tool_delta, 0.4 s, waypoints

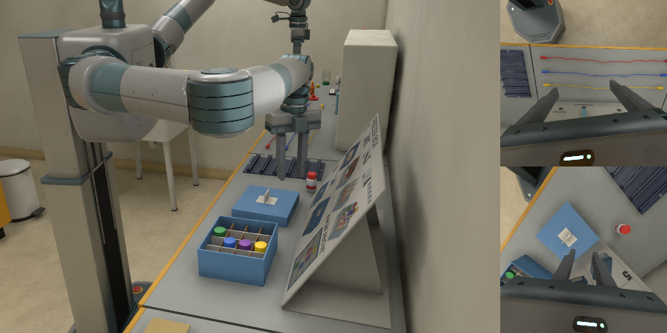R 100 432 937, -1 100 -1, 94 1 35, 42. L 173 297 1562, 0 100 0, 8 0 100, 128. Base. Camera 539, 0 40 92, 100 1 0

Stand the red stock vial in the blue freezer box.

R570595506499500548500 L500501500 B500500500
